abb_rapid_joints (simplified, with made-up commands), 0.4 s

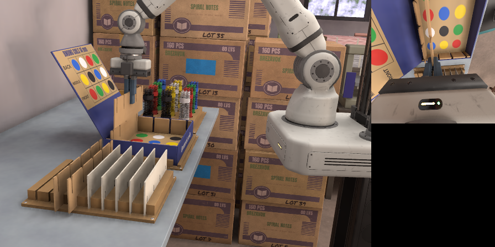R joints 2 31 101 4 48 96, 602 -6 170, 1 5 -100, -98 18 0, 2. Torso joints 544. Base. Camera 458 1178 447, -2 -96 -28, -100 1 4
MoveAbsJ [1.9,31.1,100.7,4.0,47.8,95.9], v10, fine, tool0;
g_MoveTo 2.4;
Set_torso [543.6];
Set_base [0.0,0.0,0.0];

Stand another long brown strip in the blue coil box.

MoveAbsJ [9.5,29.2,106.1,5.0,44.9,87.5], v200, fine, tool0;
g_MoveTo 0.4;
Set_base [-0.2,0.0,0.0];
